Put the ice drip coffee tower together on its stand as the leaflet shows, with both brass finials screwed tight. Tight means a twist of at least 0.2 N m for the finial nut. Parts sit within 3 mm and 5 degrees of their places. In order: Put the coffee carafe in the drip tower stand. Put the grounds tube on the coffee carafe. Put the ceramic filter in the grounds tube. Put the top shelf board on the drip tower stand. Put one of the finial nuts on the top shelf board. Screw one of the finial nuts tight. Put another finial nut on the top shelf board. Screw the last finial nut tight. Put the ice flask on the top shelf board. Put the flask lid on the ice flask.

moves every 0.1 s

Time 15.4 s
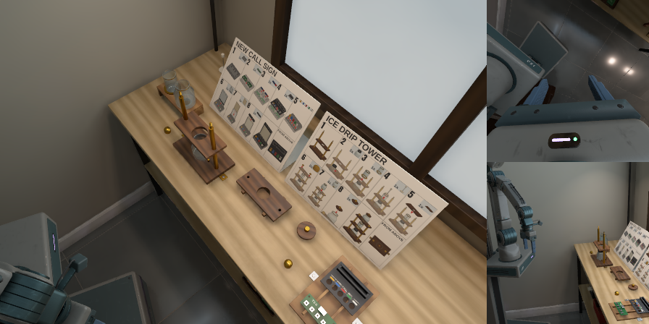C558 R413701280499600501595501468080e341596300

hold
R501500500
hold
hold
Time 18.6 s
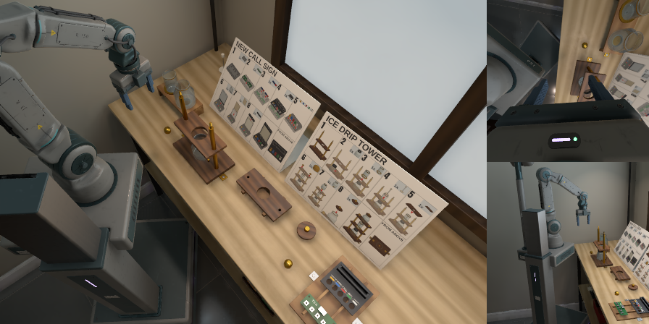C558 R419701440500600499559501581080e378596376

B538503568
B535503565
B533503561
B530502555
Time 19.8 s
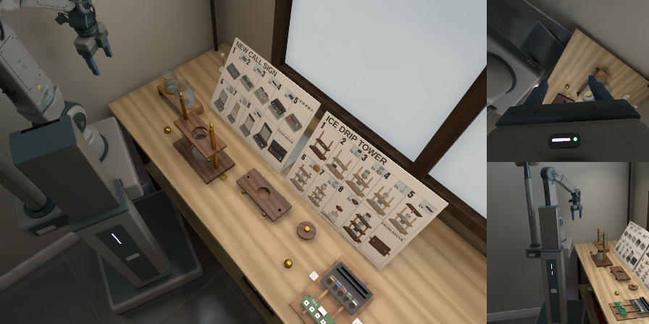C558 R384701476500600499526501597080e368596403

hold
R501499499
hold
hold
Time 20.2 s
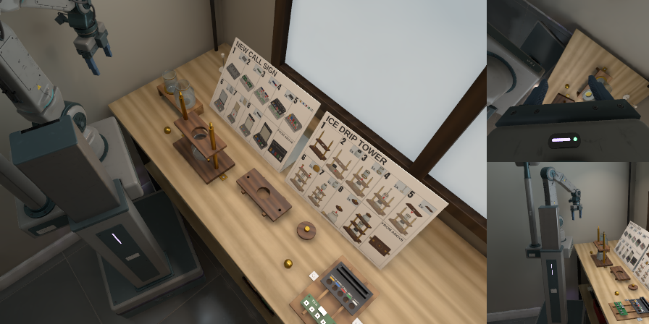C558 R384701476500600499526501597080e368596403

hold
hold
hold
R506505504500503500500 B500500500
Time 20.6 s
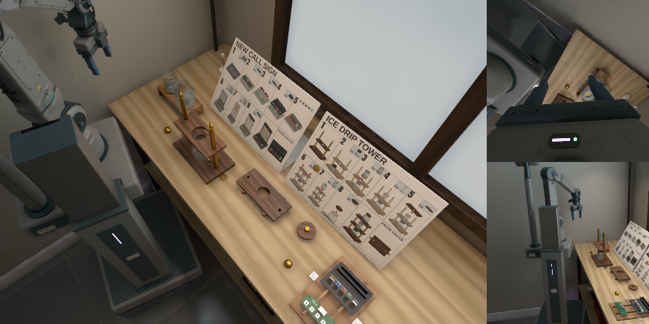C558 R384701476500600499526501597080e368596403

R513510509500508500500
R518513513500515500500
R520514514500521500500
R520514513500525500500
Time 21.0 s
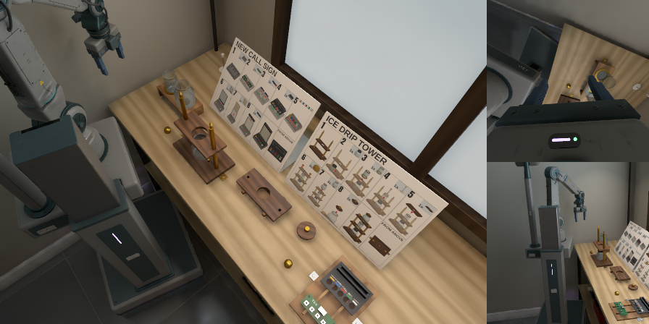C558 R391707481500600499548501588080e371596412

R521515514501527500500
R522516515501528500500
R523516516500528500500
R525517517500528500500
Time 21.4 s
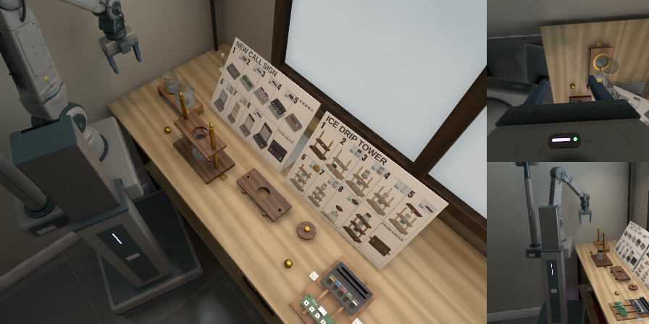C558 R401714488499600499579501561080e375597424

R526519518501527500500
R529522519501527500500
R532524522500527500500
R535526524500524500500
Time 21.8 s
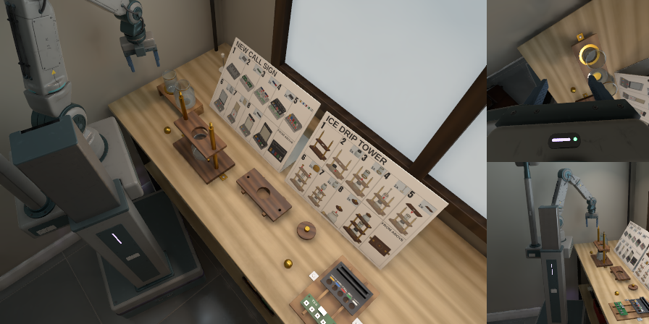C558 R413723496499600500597501525080e382601440

R536526525500519499500
R532522521500514499500
R525518517501509500500
R518512512501504500500
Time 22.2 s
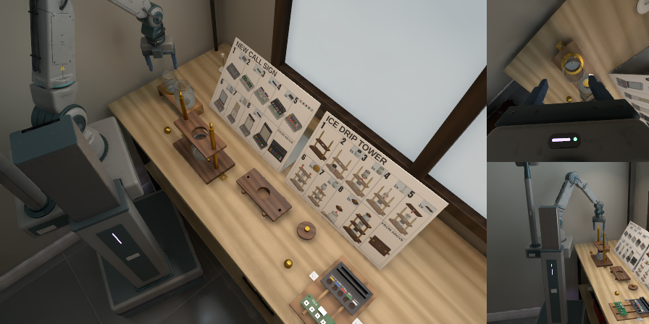C558 R426732505499600500600501507080e390609454

R512508508
R505504504500501499500
hold
hold
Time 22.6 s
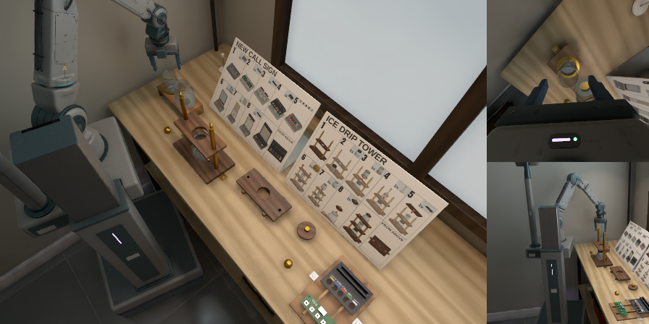C558 R428734506500600500600500506080e392611457

hold
hold
R500500500
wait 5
R501508498
R501517497
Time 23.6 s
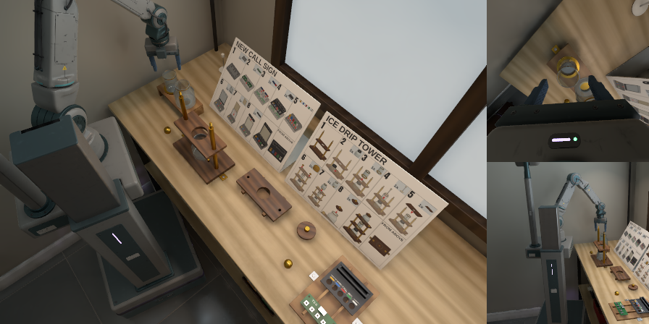C558 R428735506500600500600500506080e392611458

R501522498500500501500
R500521499
R500518500
R500514500
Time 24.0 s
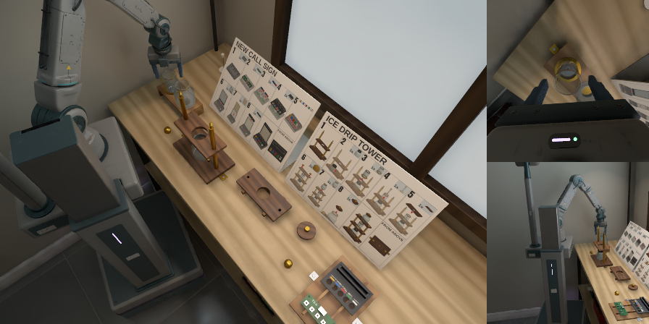C558 R428743505499600500600501506080e395615462

R500508500
hold
hold
R500499500501500500467
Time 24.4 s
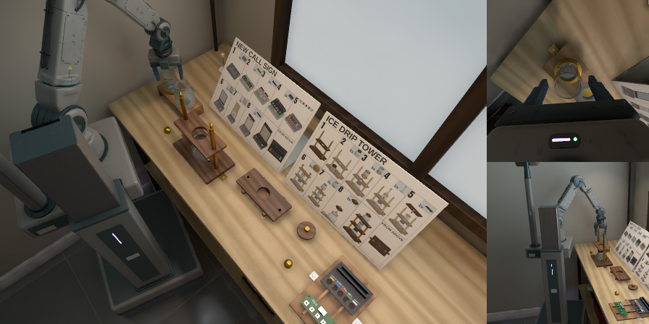C558 R428746505499600500600501506080e396616463

hold
hold
hold
R500498500
R500490500500500500493
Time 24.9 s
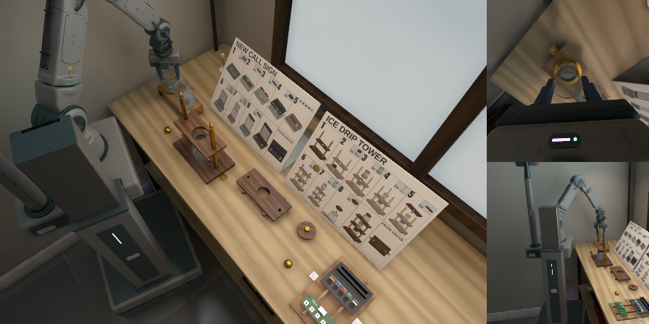C558 R428745505499600500600501506053e396616463

R499480500500500500504
R497474499
R493471497
R484468491499501500500
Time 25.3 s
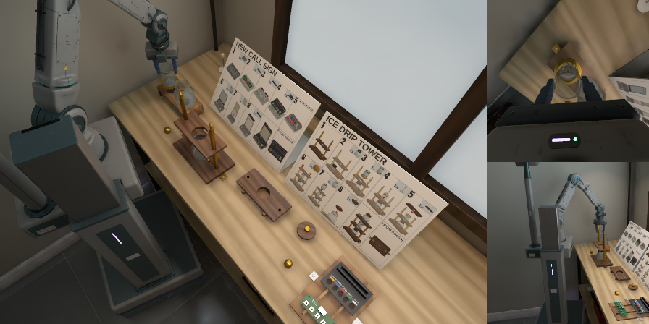C558 R427736505499600501600501506053e392611457

R476465483500502500500
R477466470500504500500
R483470458500506500500
R493476451500507500500
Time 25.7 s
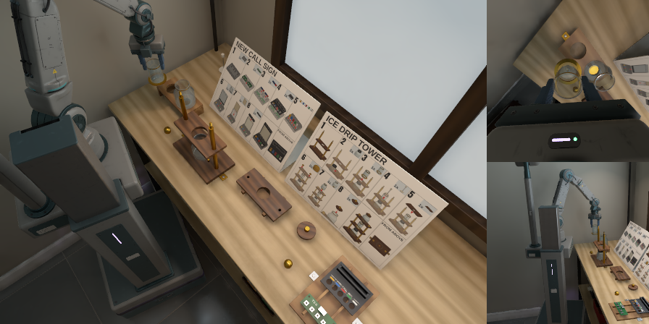C558 R418722493500600501600500500053e383602440

R501481447499508500500
R508486445499509500500
R513489445499511500500
R516491445499512500500
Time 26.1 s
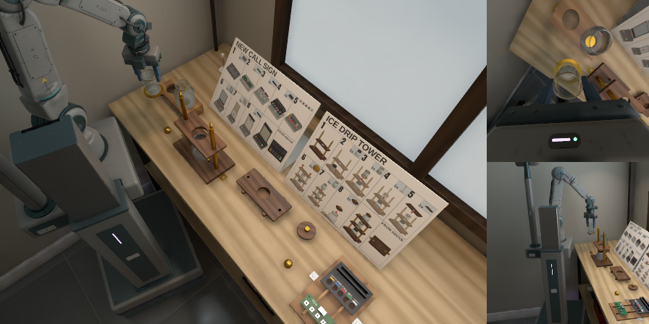C558 R420715471500600501599500487053e378597421

R518492445499513500500
R521493446500514500500
R524494447500516500500
R528494449499517500500
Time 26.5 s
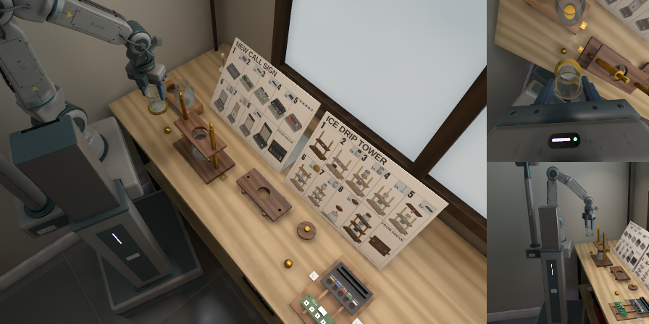C558 R428712448500600501595500467053e374596409

R532495452499518500500
R539497459499519500500
R545499467499520500500
R548503480499519500500
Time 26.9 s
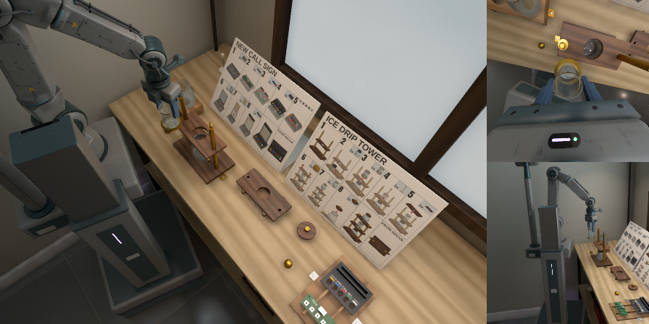C558 R443711431499600501582501443053e378596412

R546505492499518500500
R539506500500516499500
R531505503500513499500
R521504504500509499500
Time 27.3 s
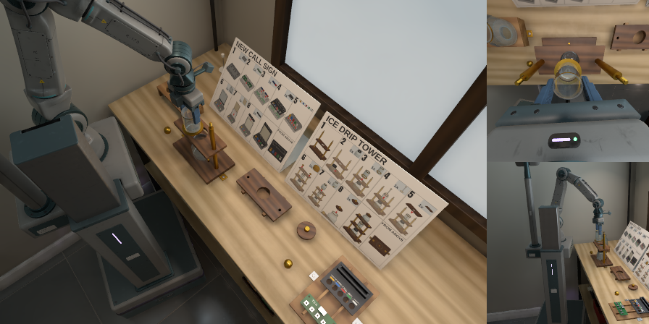C558 R459713430499600500567501426053e391599425

R514503503500506500500
R507501502
hold
hold
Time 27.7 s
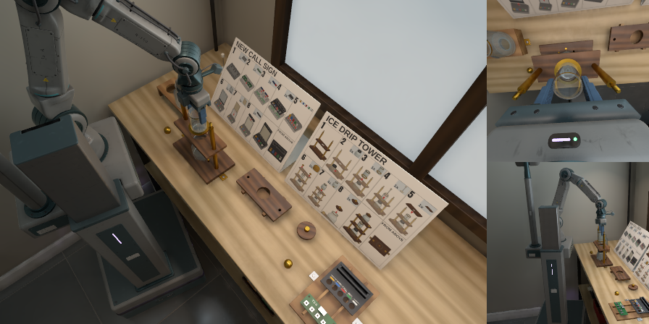C558 R463714431499600500563501422053e394601428

hold
R500500500
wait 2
R499501500
R499503501500500499500
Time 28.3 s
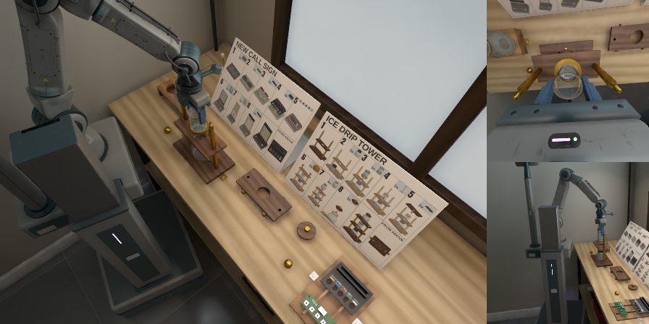C558 R463714431500600500563500422053e394601428

R498504501
R498504501
R498504501500500499500
R499505501
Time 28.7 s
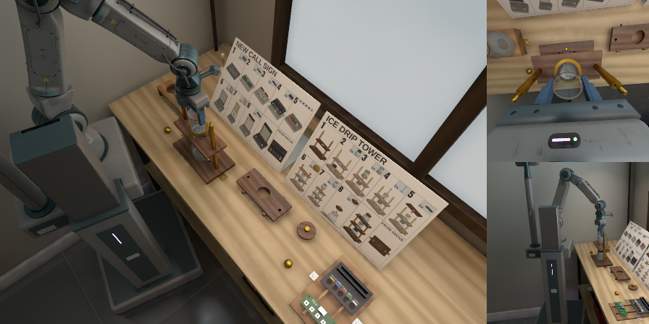C558 R462716431501600500563499422053e394601428

R499505500
R500506500
R500505500
R500505500
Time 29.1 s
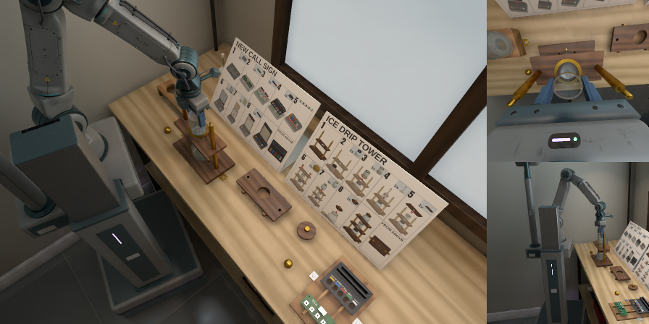C558 R462719431501600500563499422053e396601429

R500505500501500500500e504501498
R500505500
R500505500
R500505500
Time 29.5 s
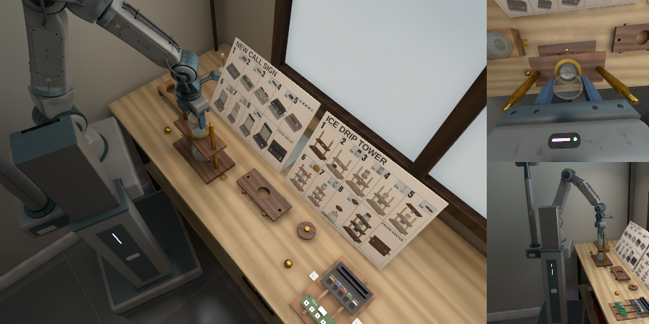C558 R462721431501600501563500422053e397602429

R500505500
R500505500
R500504500
hold
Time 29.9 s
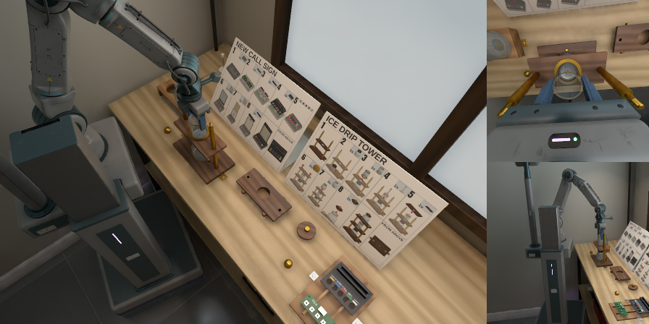C558 R462723431501600501563500422053e399602430

hold
R500500500
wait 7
R500500500500500500517
hold
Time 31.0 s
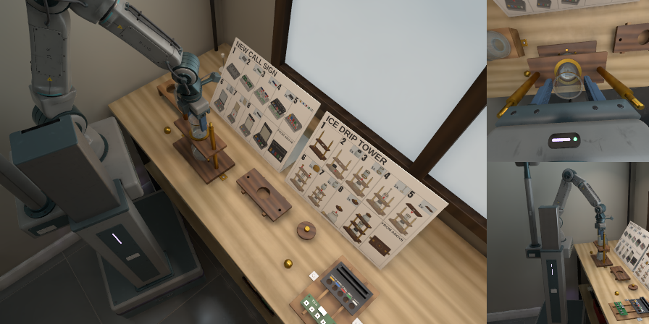C558 R462723431501600501563500422070e399602430

hold
hold
R500498500
R500490500
R500482500
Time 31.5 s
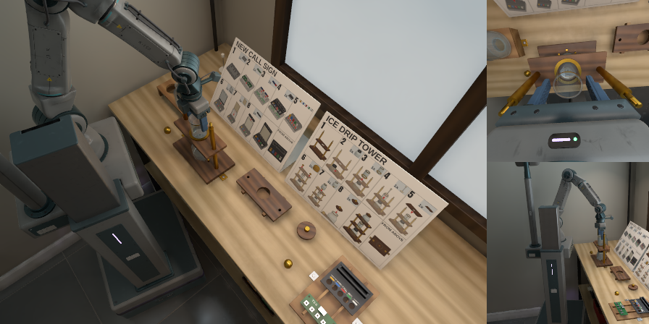C558 R462721431501600501563500422070e397602429

R501478501
R505479505
R515481516
R523484527
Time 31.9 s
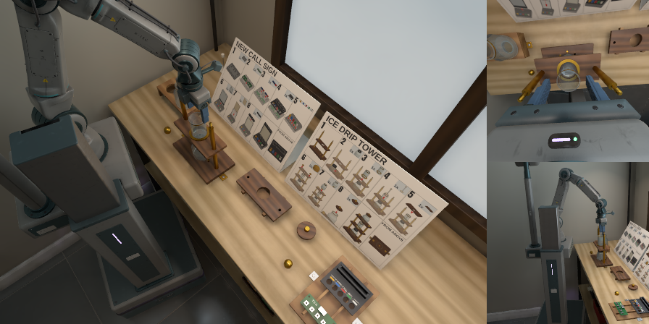C558 R465712434501600501563500422070e394601428

R527489539
R526494547500499500470
R518500552
R510505555500499500500
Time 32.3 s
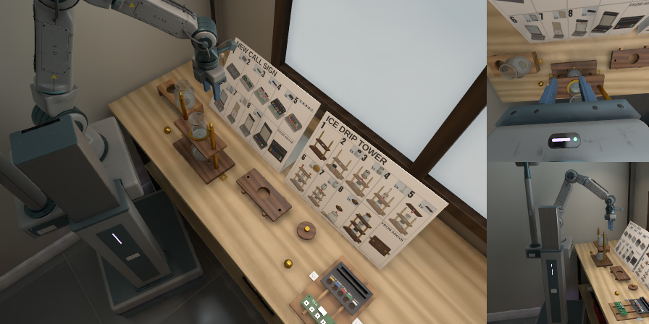C558 R475710452501600501563500423040e401605438

R501510556500499500500
R495513556500498500500
R490515554
R488516553
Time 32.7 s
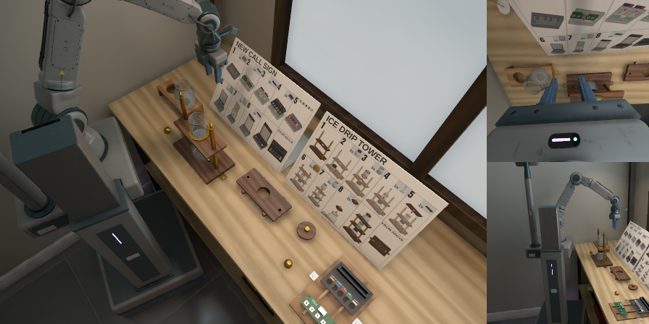C558 R474715476500600500565500424040e403611450

R487517553501499500500
R487518553
R487519553500499500500
R488519553500498500500
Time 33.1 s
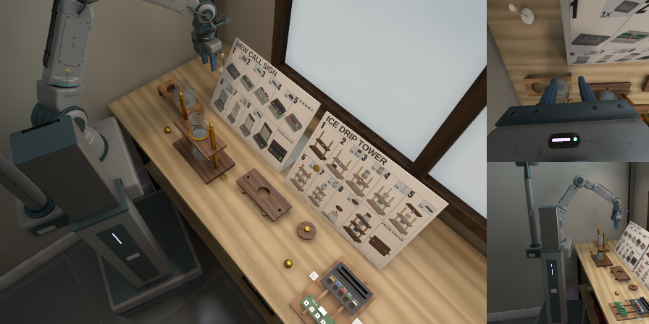C558 R469722498500600500566500425040e403618461

R491519553
R495519553
R500519553500499500500
R506520552
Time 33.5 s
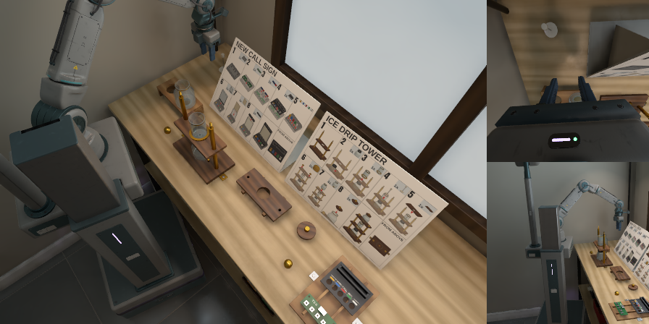C558 R467730521500600499567499426040e405630474

R512522548501499500500
R517522543501499500500
R519520534
R518517525500499500500
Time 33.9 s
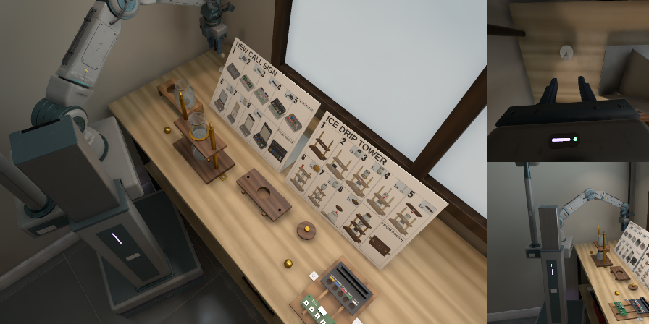C558 R473739539500600499568499427040e413648484

R514512516
R510508510
R505504505
hold
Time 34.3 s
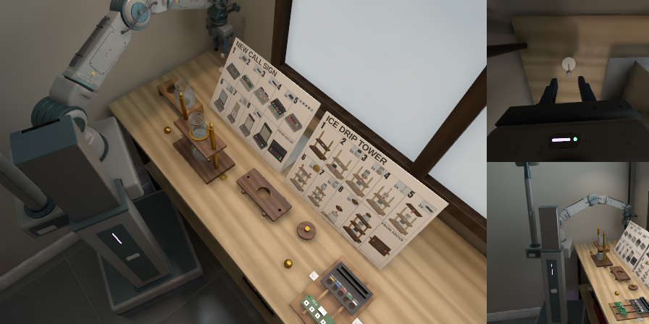C558 R478743544500600499569499427040e417658486

hold
hold
hold
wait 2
R502506499501500500500
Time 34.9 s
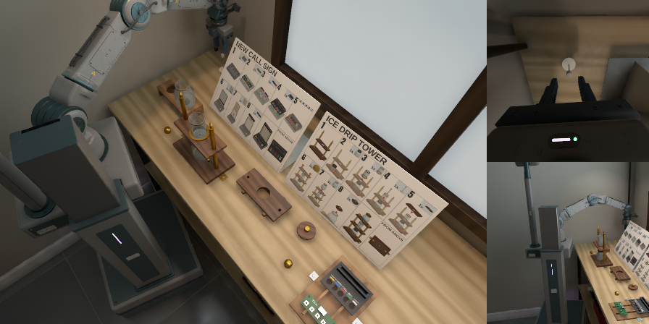C558 R478743544500600500569500427040e417658486

R504511499
R504516499
R502516500
R500513500
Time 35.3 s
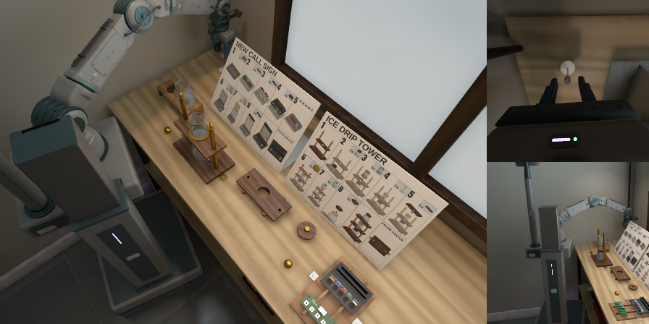C558 R479750544500600500569500427040e419661487

R500509500
R500505500
hold
hold
